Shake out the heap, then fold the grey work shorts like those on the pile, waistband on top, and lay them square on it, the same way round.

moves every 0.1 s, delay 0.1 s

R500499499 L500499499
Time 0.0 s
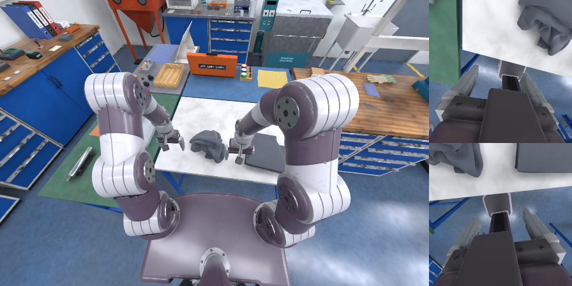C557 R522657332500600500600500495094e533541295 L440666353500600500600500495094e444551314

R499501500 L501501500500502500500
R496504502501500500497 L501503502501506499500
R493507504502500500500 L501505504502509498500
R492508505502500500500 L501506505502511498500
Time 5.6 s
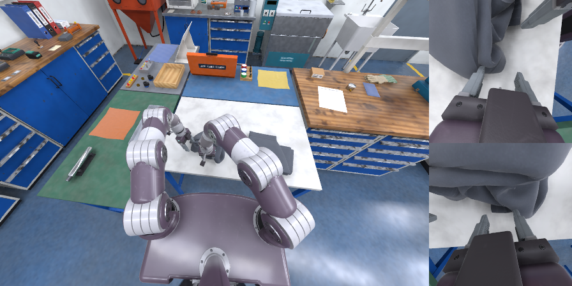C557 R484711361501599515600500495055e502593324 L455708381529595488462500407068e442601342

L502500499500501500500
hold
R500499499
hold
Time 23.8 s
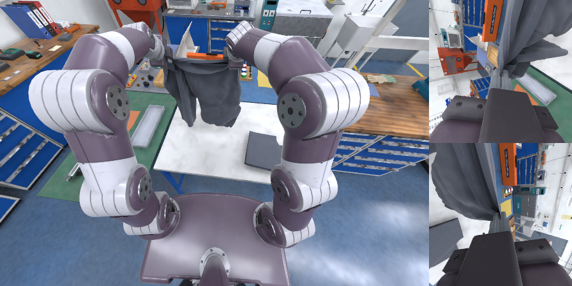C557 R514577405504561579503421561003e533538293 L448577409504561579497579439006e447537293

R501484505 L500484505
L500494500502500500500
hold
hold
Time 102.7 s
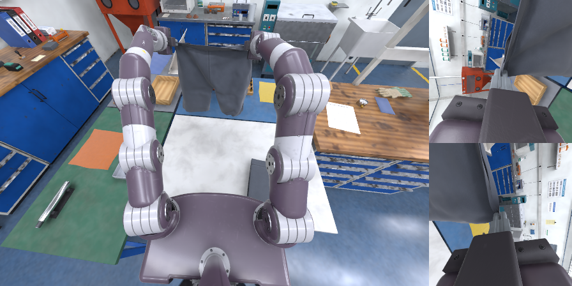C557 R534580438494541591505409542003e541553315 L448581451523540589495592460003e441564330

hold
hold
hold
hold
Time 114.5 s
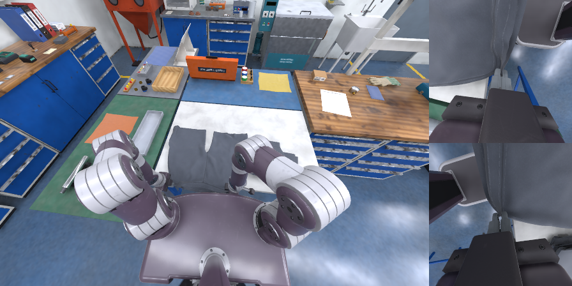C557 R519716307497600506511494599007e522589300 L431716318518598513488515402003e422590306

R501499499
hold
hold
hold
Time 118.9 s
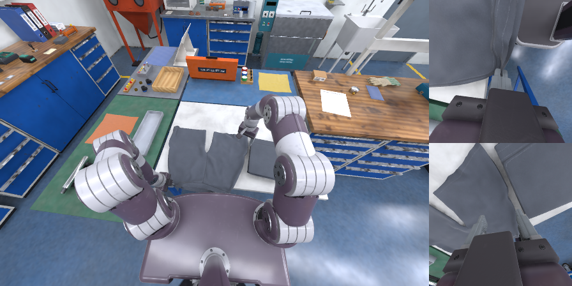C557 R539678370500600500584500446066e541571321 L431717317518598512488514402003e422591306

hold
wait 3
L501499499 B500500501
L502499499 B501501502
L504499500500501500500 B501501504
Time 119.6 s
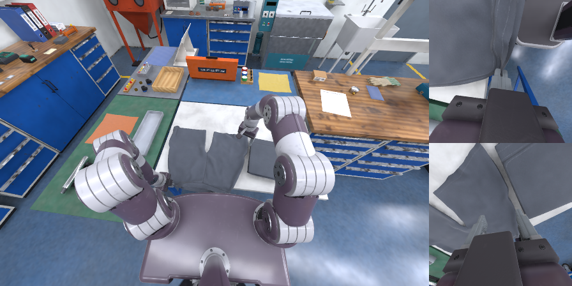C557 R539678370500600501585500447066e541571321 L431716317518598512488514402003e422591306

L505499501 B501502505
L506499501500502500500 B501502507
L506500501 B502503508
L508500501500502500500 B502503510
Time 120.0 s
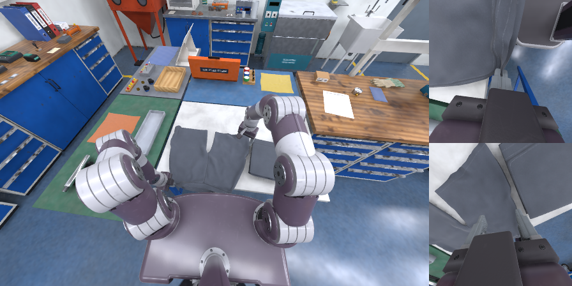C557 R539678370500600501585500447066e541571321 L433716318518598512486514402003e424591307

L509499501500502500500 B502504511
L510499501500503500500 B502504513
L511499501500503500500 B503505514
L512499502500503500500 B503505515
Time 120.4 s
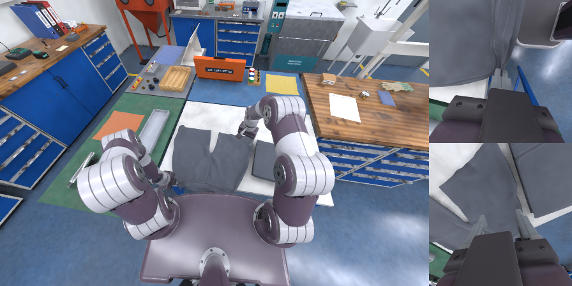C557 R539678370500600501585500447066e541571321 L436717319518598511483514402003e428591308

L513499503500503499500 B503505516
L514500502500503499500 B504506518
L515499502500504500500 B504506519
L516499502500504500500 B504506519
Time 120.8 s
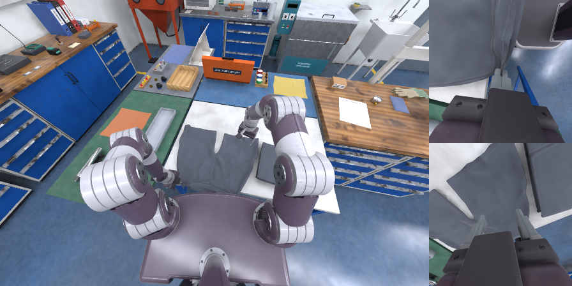C557 R539678370500600501585500447066e541571321 L442717320519598510479514403003e432591309

L517499501500504500500 B504507520
L517499501500504499500 B504507521
L517500501500505499500 B504507522
L518500501500505500500 B504508523
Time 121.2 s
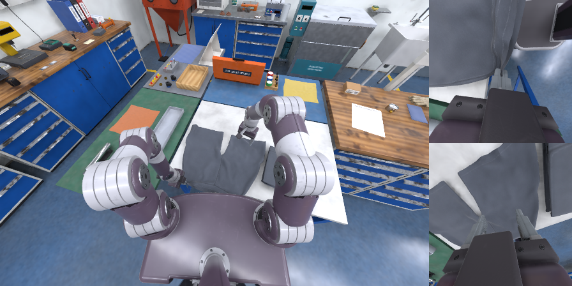C557 R539678370500600501585500447066e540571322 L450716321520598509472514405003e440591311

L519499500500505500500 B504508523
L518499500500504499500 B505508523
L519499500500504499500 B505508524
L520499500500505500500 B505508524
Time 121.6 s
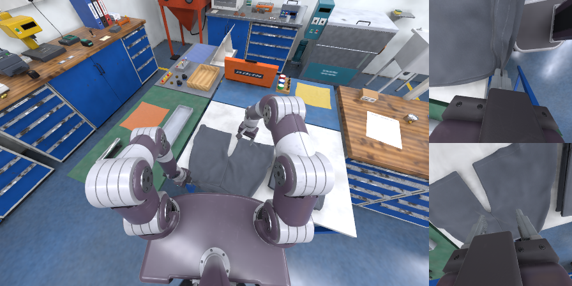C557 R539678370500600501585500447066e541571321 L458716322520598508466514407003e446591312

L519499499500505500500 B505508524
L519499498500505499500 B504508524
L519500498500505499500 B504508524
L519500498500505500500 B505508524
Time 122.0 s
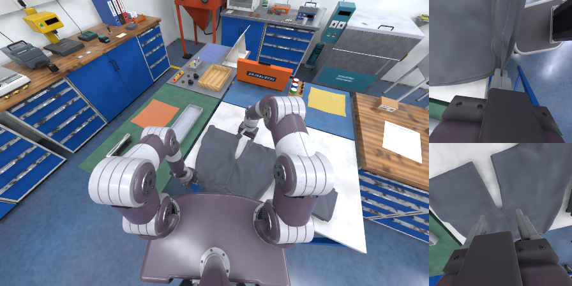C557 R539678370500600500585500447066e541571321 L466716322520598506459514410003e453591311

L518499498500505500500 B505507523
L518499498500505500500 B504507523
L518499498500504500500 B504508522
L517499497500504499500 B504508522
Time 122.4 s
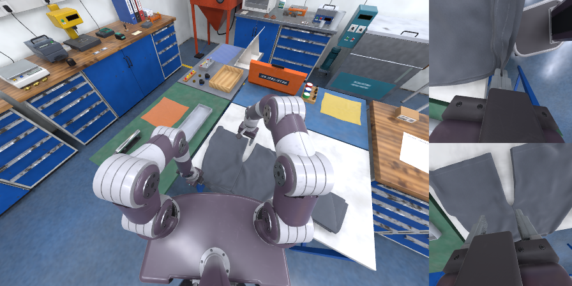C557 R539678370500600500585500447066e539571321 L476717321520598505451514414003e461591311

L516499496500504499500 B504507521
L516499497500504500500 B504506521
L516499497500504500500 B504506520
L515500496499504500500 B504506519
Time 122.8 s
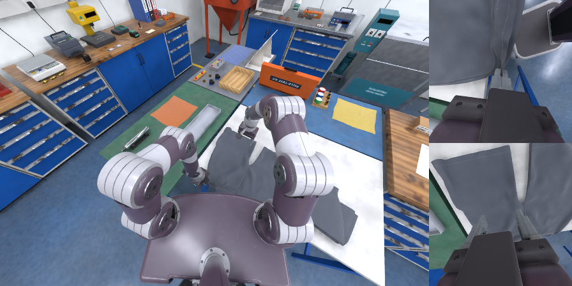C557 R539678370500600501585500447066e541571321 L483716321521598504447515417003e467591310

L513499496499504500500 B504506517
L512499496500504499500 B503506517
L511499497500503499500 B503505515
L510499496500502500500 B503505514
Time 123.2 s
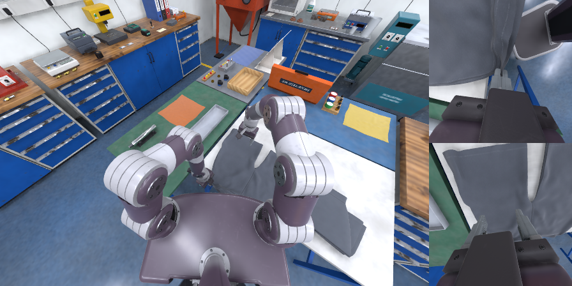C557 R539678370500600500585500447066e540571321 L489716319521598502442514420003e471591310

L510500496500502500500 B503505513
L509500497500503500500 B502504512
L507499497 B502503510
L506499497500502500500 B502503508
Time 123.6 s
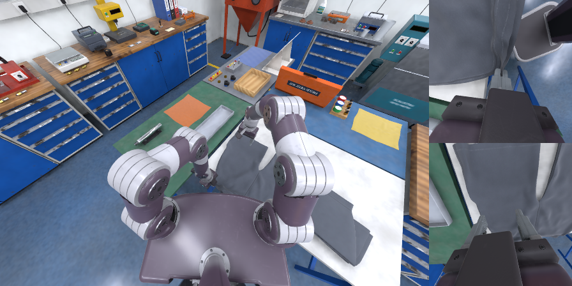C557 R539678370500600501585500447066e541571321 L493717318522598501439515422003e475591309

L505499498 B501502507
L504499498 B501501506
L503499498500501500500 B501501504
B500501502
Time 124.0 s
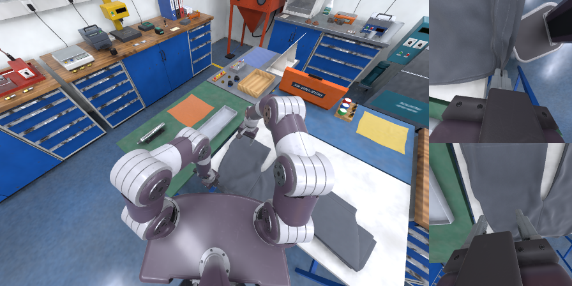C557 R539678370500600501585500447066e541571321 L496716317522598501437515423003e477591309

L500500499
hold
hold
hold
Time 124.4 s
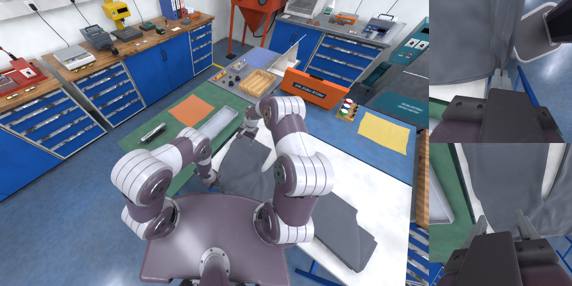C557 R539678370500600501585500447066e541571321 L496717317522598501437515424003e478591309

R501504507502500499500
R501509514504501497500
R502513519505501496500
R502515523507501496500
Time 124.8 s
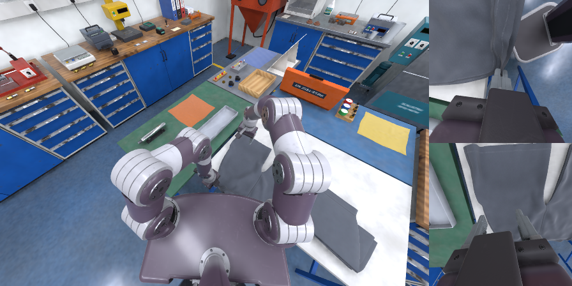C557 R539681375503600504584500446066e540573323 L496717317522598501437515424003e477591309

R503517526508501495500
R503517528508501495500
R503518529508501495500
R504519530509501494500
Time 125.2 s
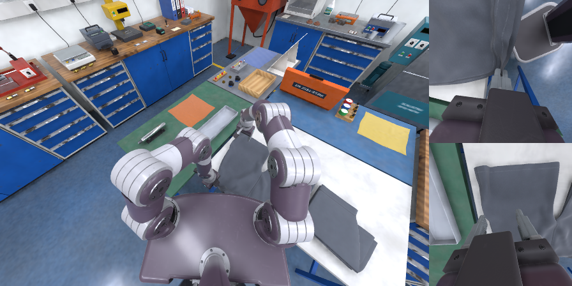C557 R541689387510599514583500445066e539583328 L496717317522598501437515424003e477591309

R504518530509501494500
R503517529509501495500
R503517527509501495500
R503515524508501495500
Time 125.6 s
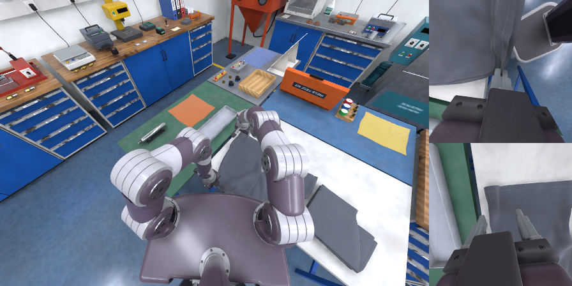C557 R543699401519595526582500443066e536599333 L496717317522598501437515424003e477591309

R502512521507500496500
R502509517506500497500
R501505509504500498500
hold
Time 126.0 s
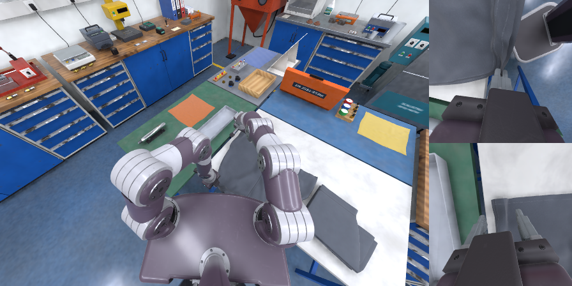C557 R544704408523592533582500443066e536608335 L496717317522598501437515424003e477591308

hold
hold
hold
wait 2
R499498500
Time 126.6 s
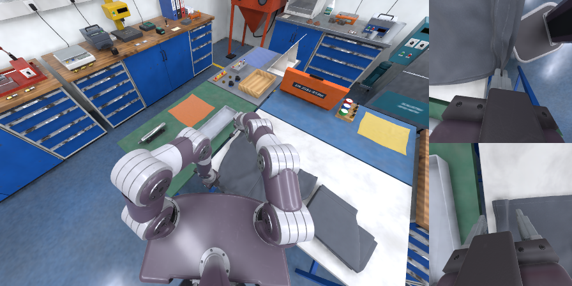C557 R544704408523591533582500443066e535608335 L496717317522598501437515424003e477591309

hold
R499499499
hold
hold
R501501501499501500503
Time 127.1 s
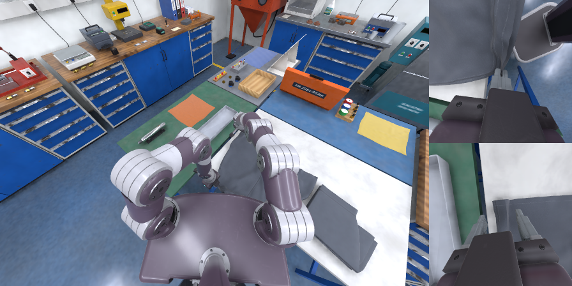C557 R543704409523591533582500443066e535608335 L496717317522598501437515424003e477591309

R502504503499501501493
R502506504499502501500
R502507505498502501496
R502508505498502502500
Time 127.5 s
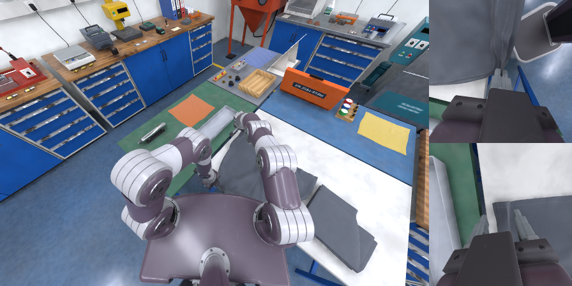C557 R544706411523592531581500441054e536611336 L496717317522598501437515424003e477591309

R502508504498502502497
R502509502499502502500
R501509500499501501500
R500509500
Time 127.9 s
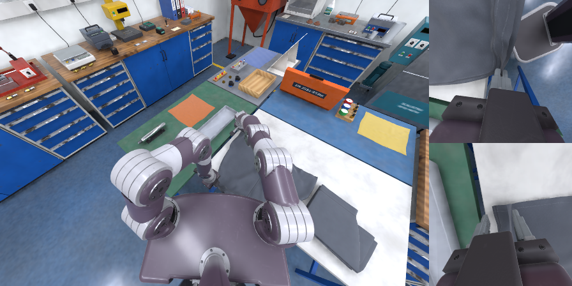C557 R545710412521594527579500438052e537619338 L496717317522598501437515424003e477591308

R500509499
R500509499
R500508500501500500503
R500507499
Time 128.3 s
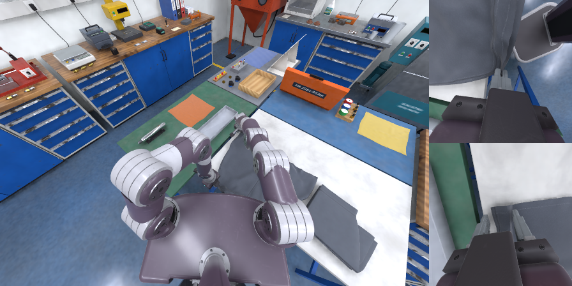C557 R545715413521594527579500439052e537624338 L496717317522598501437515424003e477591309

R499505499500500500496
R499502499
hold
hold
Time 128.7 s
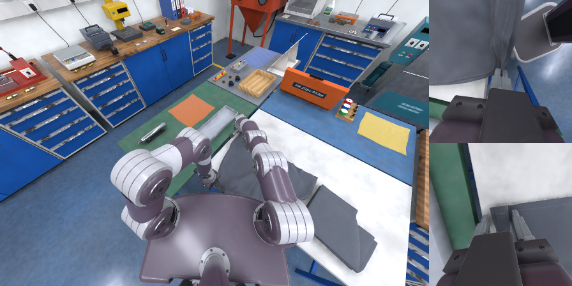C557 R545717413521594527579500438051e537628337 L496717317522598501437515424003e477591309

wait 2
R500500499
R500501499
R500501499
hold
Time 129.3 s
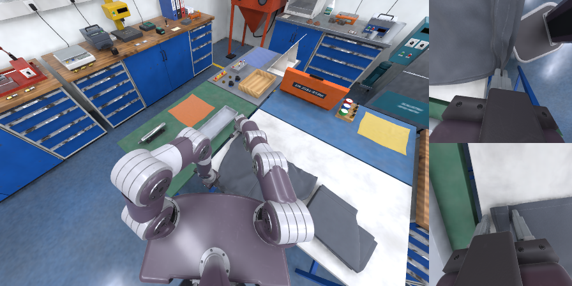C557 R545717413521594527579500438051e537628337 L496717317522598501437515424003e477591309

hold
R500502499
R500501499500500500491
hold
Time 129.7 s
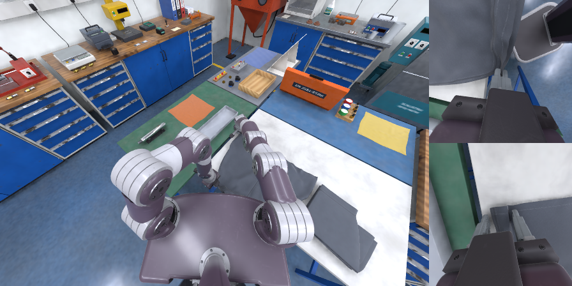C557 R545717413521594527579499438051e537629337 L496717317522598501437515424003e478591309

hold
hold
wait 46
R500501499501500500490
hold
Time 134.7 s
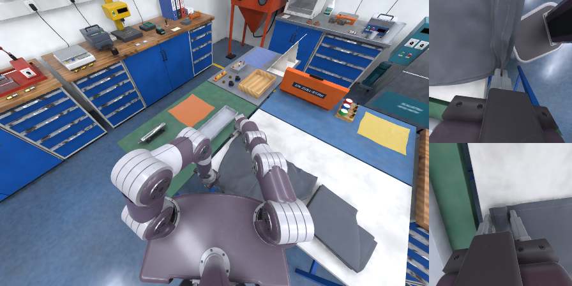C557 R545717413522594527579499438041e537629337 L496717317522598501437515424003e478591309

hold
hold
R500501498500500501491
hold
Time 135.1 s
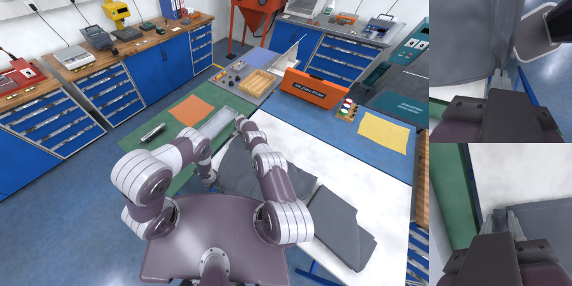C557 R546717413521594527579500438023e537629337 L496717317522598501437515424003e478591309

hold
hold
R500502498500500500492
hold
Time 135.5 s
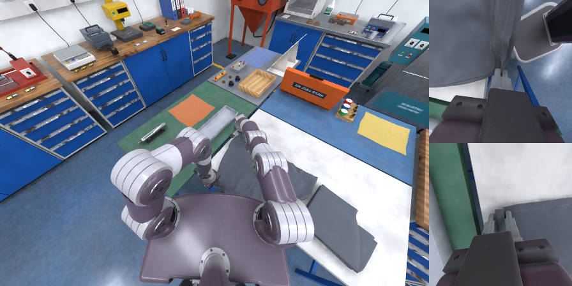C557 R546717413521594527579500438015e538629337 L496717317522598501437515424003e478591309

hold
R500501498500500500492
R500501498500500500492
hold
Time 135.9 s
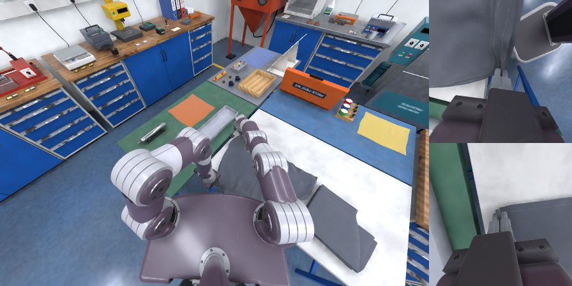C557 R546717413521594527579500438006e538628337 L496717317522598501437515424003e478591309

hold
hold
hold
R501502498
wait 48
R502495496 L500497499500504500500
R504489495 L500494499500509500500
R506483495500500499500 L500493499500512500500
